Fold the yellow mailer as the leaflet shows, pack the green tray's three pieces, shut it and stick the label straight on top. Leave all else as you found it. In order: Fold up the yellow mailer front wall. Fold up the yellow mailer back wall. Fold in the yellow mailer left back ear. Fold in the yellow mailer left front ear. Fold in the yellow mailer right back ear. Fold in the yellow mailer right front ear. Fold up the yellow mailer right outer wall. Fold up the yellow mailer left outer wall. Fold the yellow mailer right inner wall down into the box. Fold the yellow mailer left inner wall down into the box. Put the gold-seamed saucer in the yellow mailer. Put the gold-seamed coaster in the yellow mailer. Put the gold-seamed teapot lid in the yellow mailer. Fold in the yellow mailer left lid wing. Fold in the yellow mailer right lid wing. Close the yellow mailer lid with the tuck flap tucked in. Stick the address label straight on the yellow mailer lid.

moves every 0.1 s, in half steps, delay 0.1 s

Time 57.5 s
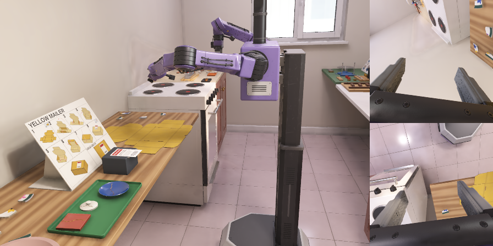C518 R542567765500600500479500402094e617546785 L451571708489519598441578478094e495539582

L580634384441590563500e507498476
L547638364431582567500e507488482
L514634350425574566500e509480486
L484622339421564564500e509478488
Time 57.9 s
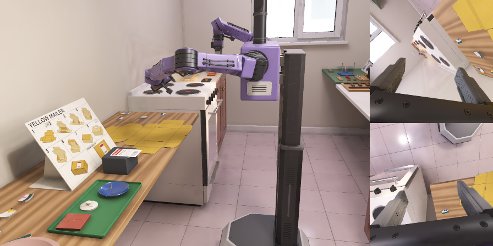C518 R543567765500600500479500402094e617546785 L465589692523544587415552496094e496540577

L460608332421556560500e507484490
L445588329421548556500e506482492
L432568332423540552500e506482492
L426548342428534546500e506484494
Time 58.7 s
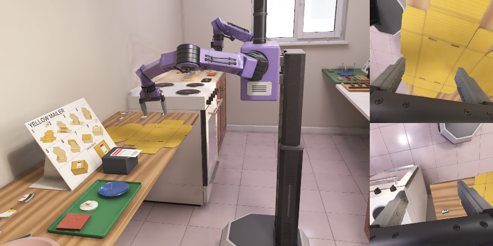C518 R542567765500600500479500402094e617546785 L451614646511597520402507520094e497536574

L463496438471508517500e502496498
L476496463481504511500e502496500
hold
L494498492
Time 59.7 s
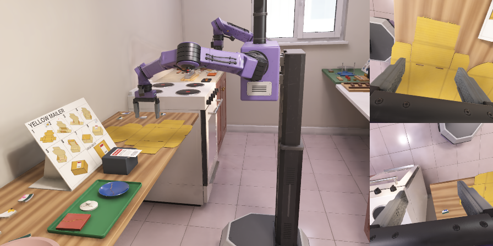C518 R543567765500600500479500402094e617546785 L444613634500600500403500525094e498535574

R467520484492486500500
R441536471488474501500
R416552454484462503500
R391568434484452505500
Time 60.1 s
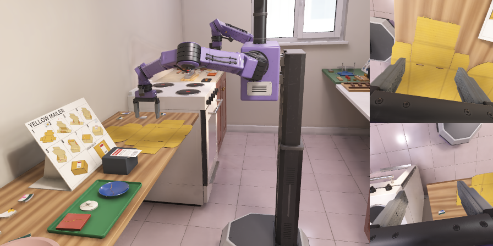C518 R539569763500600497484497401094e613547786 L444613634500600500403500525094e498535574

R372582415484440505500
R359596397488430509500e353516513 Le500500500
R352610382493422512500e340512500
R352620370499414518500e335500486 L500500500e500500500
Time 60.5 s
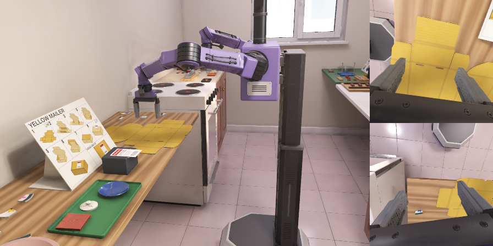C518 R522580753501599488512488401094e596550790 L444613634500600500403500525094e498535574

R359628367509408520500e333490471
R368632369515404525500e336482456
R384630378523402527500e349478446
R399622393527404529500e363474437
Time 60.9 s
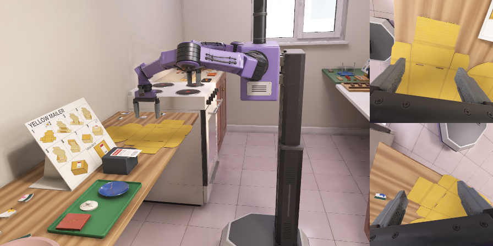C518 R500599734498599489554492416094e570550787 L444613634500600500403500525094e498535574

R414610412529408527500e381472434
R429594430527416525500e405472439
R445576449525428521500e427472446
R460556466519446517500e448478457
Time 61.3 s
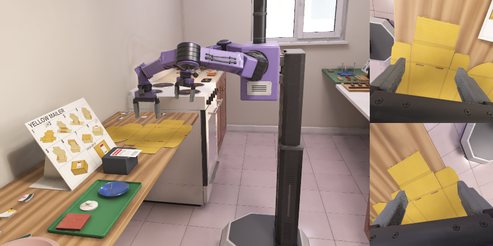C518 R486616719488599500586510451094e551546778 L444613634500600500403500525094e498535574

R475536479513464513500
hold
hold
hold
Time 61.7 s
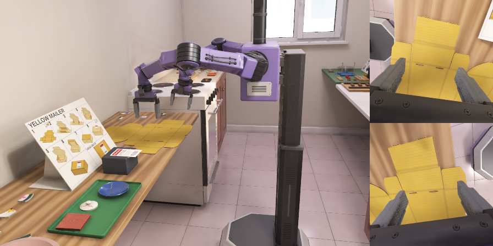C518 R481623715481598505594520474094e544543772 L444613634500600500403500525094e498535574

R500500500
hold
hold
R505506490502500502496 L499514516500500500492
R509514478502500504490 L498530536500502500479
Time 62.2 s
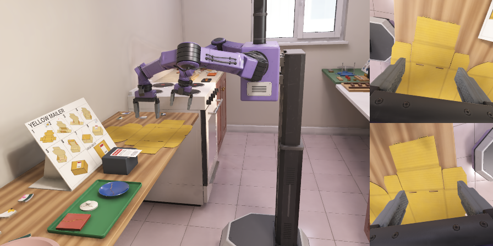C518 R481623715480598505595521475094e544543772 L444613634500600500403500525094e498535574

R514524461504500508500 L499552564
R519532449503500512492 L498568584500502500486
R521540437503500514500 L497578598
R526542431503500516492e462520464 L497584606500500500487
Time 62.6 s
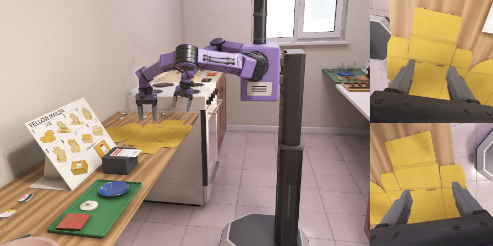C518 R482626710476597507594524476076e542544770 L444619641500600500403500525059e495538580

R528546425503500518500e458524460 L497586608e483562605
R530546423505500518492e456528454 L497590606502500502494e487570605
R528546423505500518500 L497598592e495578594
R528544423505498518494 L498602572
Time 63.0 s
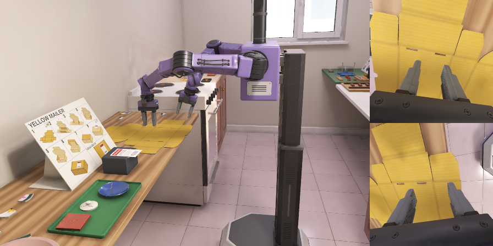C518 R486633700468594509591533476060e536546765 L443632656501600499403501525040e492546596

R528544427503498518500 L500594546
R526540431503498518496 L501580524
R523536441503500514500 L499560510
R519528451501500512500 L500544502
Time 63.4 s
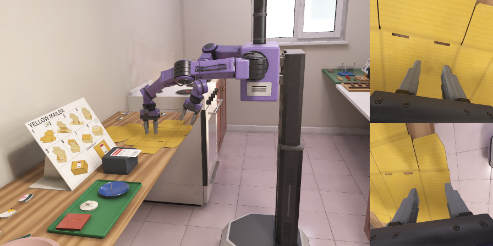C518 R490640689460591511588542478050e529551756 L443646665500600500403500525040e493557607

R512518469 L500528500
R507510482
R502504492500500502500
R500502498
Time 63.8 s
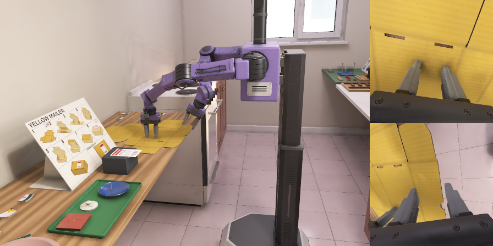C518 R492643683455589512586547478050e525553749 L443651666500600500403500525040e493560609

hold
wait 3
R496500502
hold
hold
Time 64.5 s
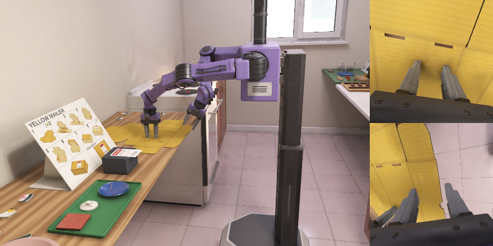C518 R492643683455588512586547478050e525554749 L443651666500600500403500525040e493560609

hold
hold
R492518500
R488536497e497524490
R480550497e497538488
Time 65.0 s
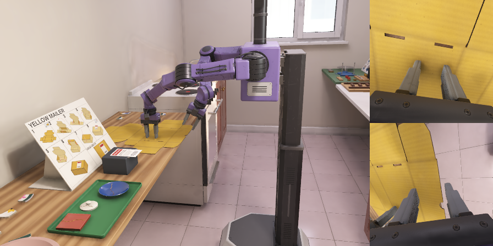C518 R492643683455588512586547478050e525554749 L443651666500600500403500525040e493560609

R474552499 L500512500
R468540502 L502512500
R466522506
R472494507
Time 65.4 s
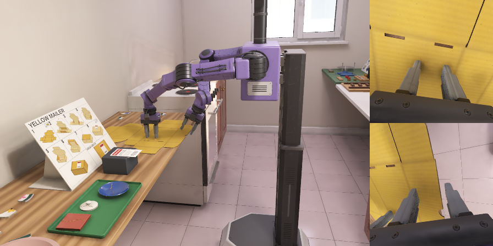C518 R489650682455588512586547478050e525559747 L443651666500600500403500525040e493559609

R478468505500500498500
R482450505500500496500
R476442505498500494500e505464516
R468444506498500494500e507468518
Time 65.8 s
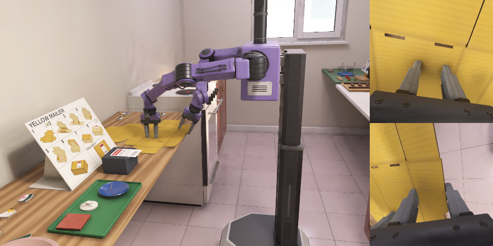C518 R486648683456589512586546478051e525557748 L443651666500600500403500525040e493559609

R462446506496500492500e507474518
R456450508496500492500
R451456510497500490500
R447464509497500488500
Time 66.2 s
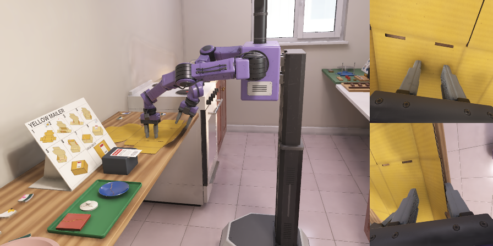C518 R482640685460591511588541478051e526552750 L443651666500600500403499525040e493559609

R443472511497502486500
R439480513497502486500
R439486515497502486500e498504496
R439494515497500488500
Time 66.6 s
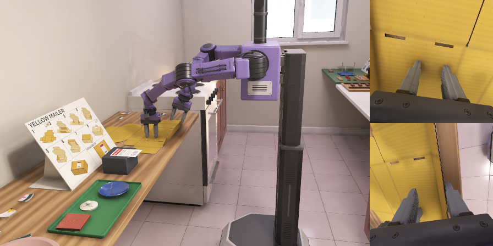C518 R475636686467594509591534477051e526550750 L443651666499600500403499525040e493559609

R439502515497500490500
R439512515496500492500
R439522515498500494500
R441532515498500496500
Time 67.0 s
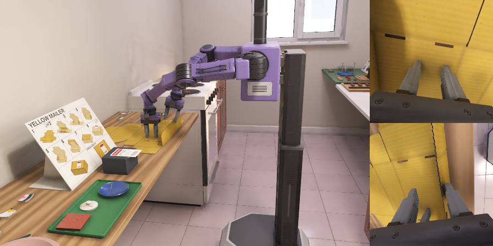C518 R467635688473596507593528476051e525552749 L443651666499600500403499525039e493560609

R449534513
R478518507e496520492
R508496500
R534480494502500504500
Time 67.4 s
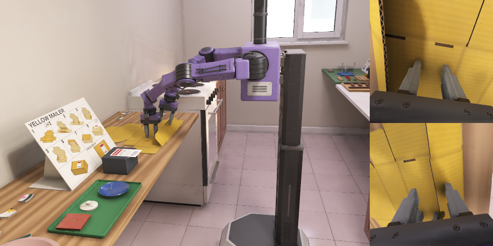C518 R459639690475597506594526476051e524555746 L443651666500600500403499525040e493560609

R549478488502502506490
R561494483504500506500
R567514477502500506488e503492510
R572534472502500506500e502506502
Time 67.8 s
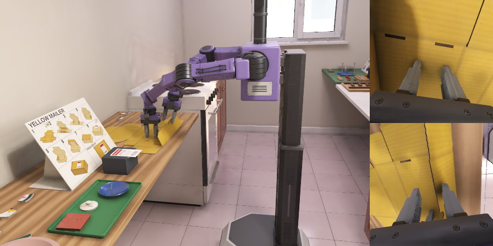C518 R465636688473596507593528476040e525552748 L443651666499600500403499525040e493560609

R568542471e498516496
R549536478
R529522487
hold
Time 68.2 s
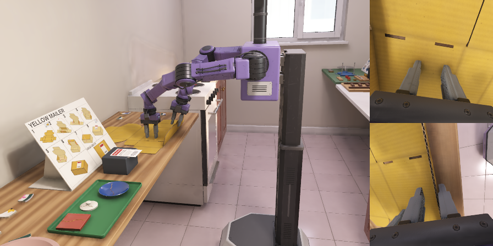C518 R475641684470595508592531476029e525553748 L443651666500600500403500525040e493559609

R504504498500500500486
hold
hold
hold
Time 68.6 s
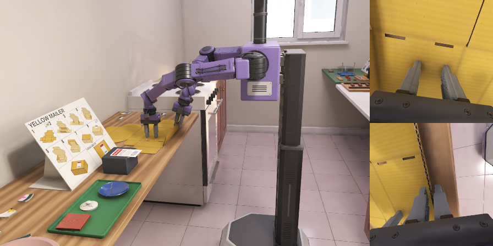C518 R477642684470595508592531476015e525554748 L443651666500600500403500525040e493559609

R498500500500500500486
hold
hold
hold
hold
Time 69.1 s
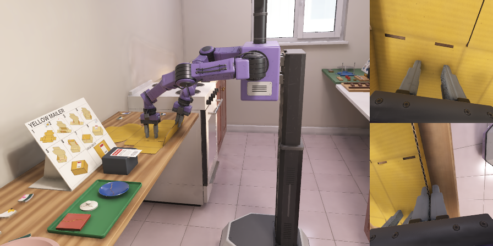C518 R477642684470595508592531477007e525554748 L443651666500600500403500525040e493559609

hold
L502496500508488494500
R500500500 L500478500516474491500
R508498502498500500500 L498460502523462487500e494486454
R516494503496500500500 L494444500527456487500
R526488503494500502500 L496438502529456485500
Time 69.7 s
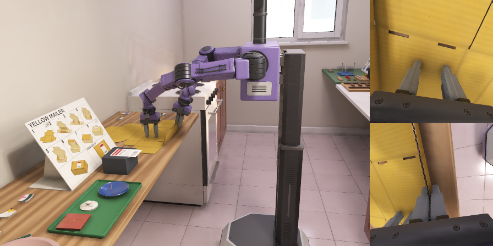C518 R477642684470595508592531477007e525553749 L443648666503600508401502513040e492558604

R530486504494500502500 L494438500529454485500
R532486504494500502500 L492440500529454483500
R530486506494498502500 L488442495529454483500
R528486505492498502500e516498533 L486446491529454483500
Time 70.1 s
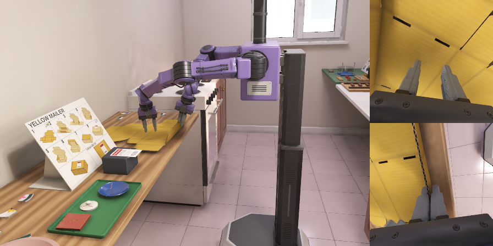C518 R481640684469595505592531476007e526552751 L442640666507597521401508493040e492555597

R528486505492498504500 L483450485529454485503
R530486506 L481452479527454485500
R532486504494500504500 L479456475527454485500e511496434
R530484504494500502500 L475458471529456485500
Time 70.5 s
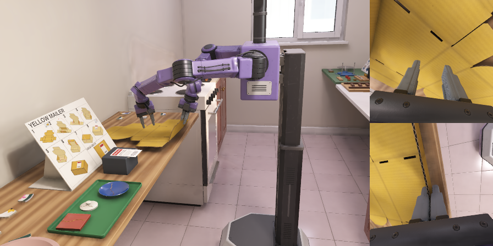C518 R485638685468595502592532476007e529551756 L440632664507593537406519472043e492552588

R530486504492500502500 L474462467529456485504
R530486506492498502500 L470462466529456485500
R530486506 L472464467529454485500
R530486506494498504500 L470468468529454485500
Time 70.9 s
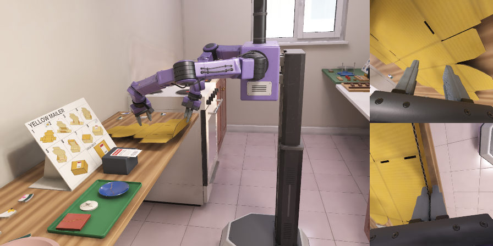C518 R490636686467594498591532475007e532550760 L436626659504586551416531455047e494552579

R530484506494500504500 L469474470529454485503
R530484504492500504500 L467482472529454485500
R530486504 L467490474529454485500
R530486506492498502500 L467498478529454485500
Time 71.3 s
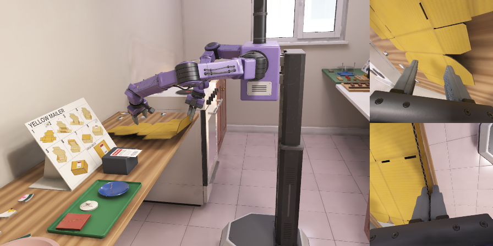C518 R494634686465593495591533475007e534549763 L431622655496577563432544442050e496553571

R530486506494498502500 L465504482529454485500
R530486506494498502500 L465514486527454485500
R530486506494500502500e523506523 L463522488527454485503
R522490503e517504519 L462532492527454485500
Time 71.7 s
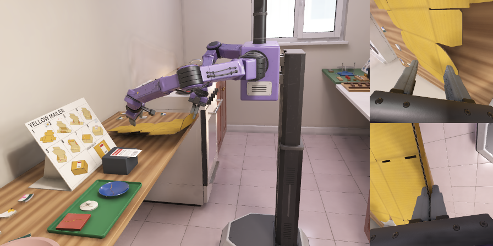C518 R498632687464593492591533475007e537548767 L426622652486568572451558435050e498556567

R512494503496500502500 L462540494529454485500
L462546498529454485500
L460548502529456485500
L459552516523464489500
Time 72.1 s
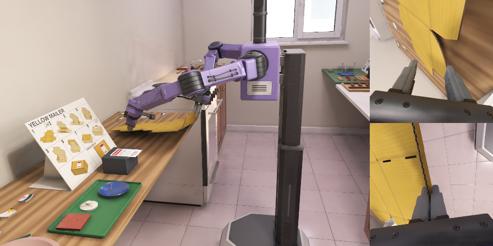C518 R501630688463592490591533474007e540549769 L421627651473559576471571435053e499562566

L460552534516472493500
L464550548
L467544554504490498480
L480526547
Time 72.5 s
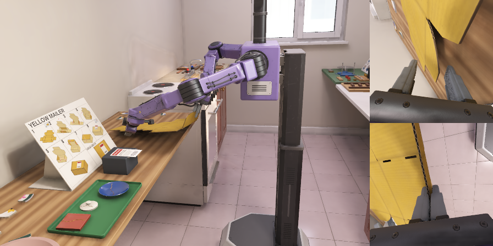C518 R501630687463592490591533474007e540549769 L415635655464553577485578439053e499570572

L490504536502498500460
L499490524e497502510
R502500498500498500524 L501484516
R498504498 L503488512500500504500
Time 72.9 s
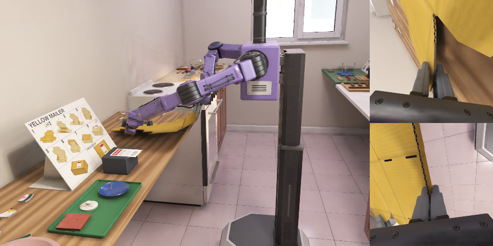C518 R501631688463593490591533473007e540549769 L412637661462552577487579440014e497573579

R496510500500498498531 L502492504502502506500
R488524501502498492500 L502498500502502508500
R484538503505498482518 L502502496503502510500
R478552503510496470500 L502504496503502512500
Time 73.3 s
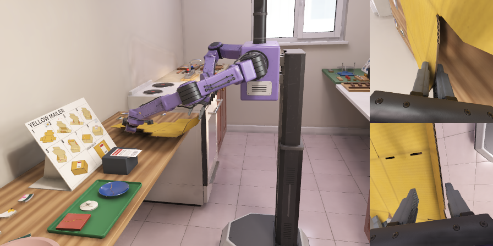C518 R500632688464593490591532474053e539549768 L412636662462551577485579441014e498574578

R474560505512496461517 L502506494503502512500
R472564505514496455500e455520446 L504506494503502510500
R472564505514496455507e457530442 L504506496503502510500
R476564501510496460500 L504504496503500510500
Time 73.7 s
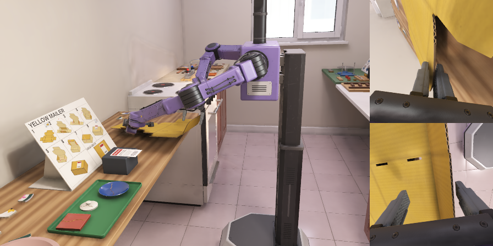C518 R497640688481598495596518477088e534551763 L413636662460547579480579443014e499577576

R484560501508498470500 L504504496503500512500
R490550501 L504506496503502512500
R496536502502500492500 L504506496503502512500
R498526500 L502504496503502510500
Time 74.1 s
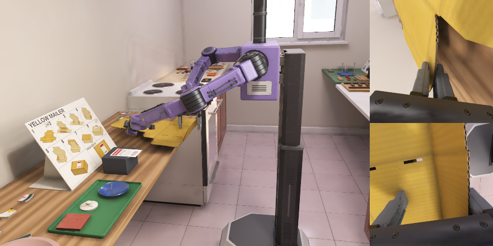C518 R494649689499600500598501479094e529556755 L413637661458543580475579444014e501580575

R500522500 L502504496503502510500
hold
hold
hold
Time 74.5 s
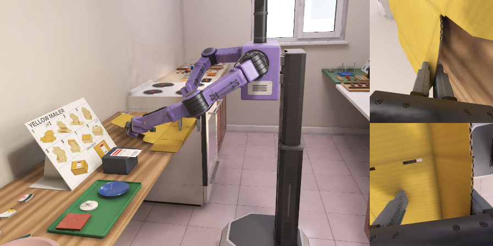C518 R493651689498600501598502479094e528557754 L414638660456539581470579446014e503583575

hold
hold
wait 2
R498502500500500500500
hold
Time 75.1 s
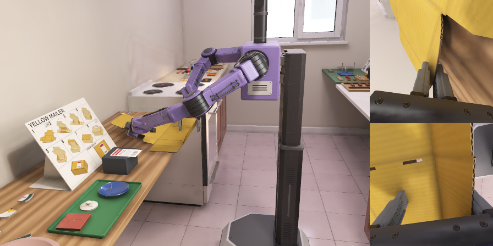C518 R493651689498600501598503479094e528557754 L414638660456538581469579446014e503584575

L498502500
hold
hold
hold
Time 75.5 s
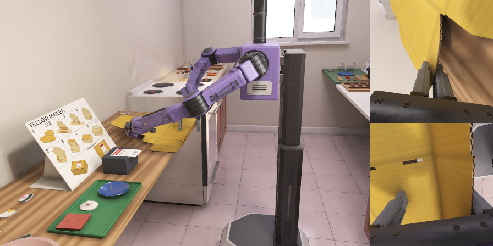C518 R493651689497600501598503479094e528556754 L414638660456538581470579446014e503584574

R500506500498500494500
R502510500496502492500 L502498502500502502503
R504512500 L510480505501510512500
L520458509505518522506
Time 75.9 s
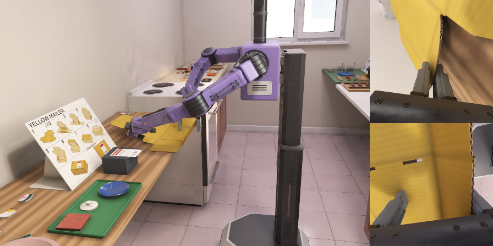C518 R493651689499600500598501479094e528557754 L414638660457538582468578447017e503584574

R504512500498500494500 L530440510506526532500
L536430510506532538500
L542430506504536540500
L548432502502540538505
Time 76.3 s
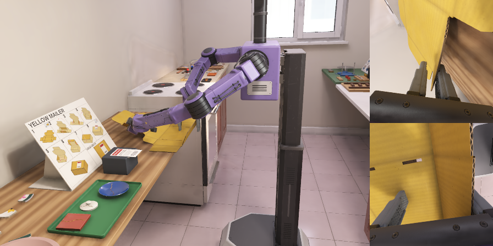C518 R493651689499600500598501478094e528557754 L418630661462530588451574454020e505585571

L554442499500542536500
L558446495498542534504
L567450491496544532500
R504512500 L577452488492544530503
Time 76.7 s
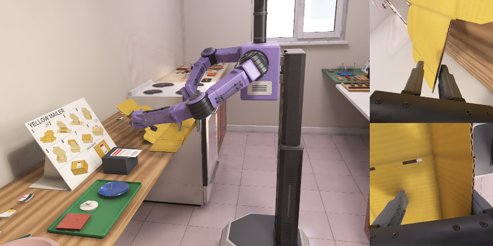C518 R493651689499600500598501478094e528556754 L426621661476524594429562466030e507584566

L581458488491540528500
L585464486491534524507
L599470485491528520500e535478438
L611472482493522516503
